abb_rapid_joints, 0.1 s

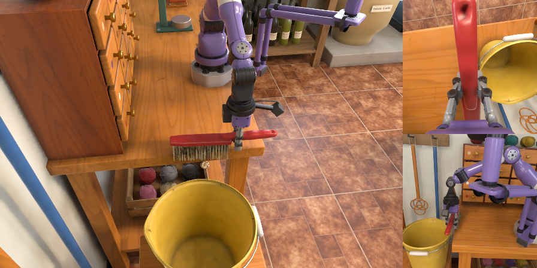R joints -47 40 84 -1 57 -84, 263 282 842, -1 0 -100, 75 66 -1, 20. Camera 774 568 1426, -56 -45 -69, -62 79 -1
MoveAbsJ [-46.8,40.0,83.8,-0.6,56.8,-83.7], vmax, fine, tool0;
g_MoveTo 19.6;

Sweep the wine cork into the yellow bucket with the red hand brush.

MoveAbsJ [-46.4,50.0,65.1,0.0,64.9,-84.5], vmax, fine, tool0;
g_MoveTo 0.0;
